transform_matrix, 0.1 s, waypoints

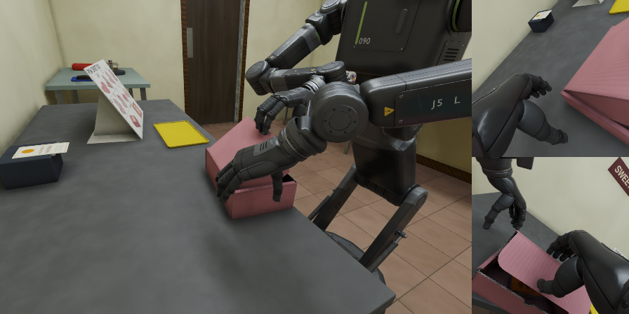R 398 14 945, 44 -1 -90, 90 -1 44, 50, tips 15 14 124, 21 79 126, 4 79 125, -13 80 122, -28 82 109. L 534 141 880, -9 -17 -98, -81 58 -2, 85, tips 15 3 125, 21 -96 125, 4 -96 125, -12 -98 122, -28 -98 106. Base. Camera 754 469 1143, -43 -79 -43, -89 46 5
right matrix: 0.018 0.899 0.438 0.398 1.000 -0.014 -0.011 0.014 -0.003 0.438 -0.899 0.945; gripper: 0.050; thumb: 0.015 0.014 0.124; index: 0.021 0.079 0.126; middle: 0.004 0.079 0.125; ring: -0.013 0.080 0.122; little: -0.028 0.082 0.109
left matrix: -0.573 -0.814 -0.092 0.534 -0.797 0.580 -0.170 0.141 0.191 -0.024 -0.981 0.880; gripper: 0.085; thumb: 0.015 0.003 0.125; index: 0.021 -0.096 0.125; middle: 0.004 -0.096 0.125; ring: -0.012 -0.098 0.122; little: -0.028 -0.098 0.106
base: 0.000 0.000 0.000

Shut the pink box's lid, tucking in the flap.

right matrix: 0.019 0.900 0.436 0.398 1.000 -0.016 -0.011 0.014 -0.004 0.436 -0.900 0.944; gripper: 0.049; index: 0.021 0.079 0.125; ring: -0.013 0.081 0.122; little: -0.027 0.081 0.109
left matrix: -0.775 -0.627 -0.083 0.551 -0.583 0.759 -0.290 0.124 0.244 -0.176 -0.954 0.868; little: -0.028 -0.098 0.105
base: 0.000 -0.001 0.000
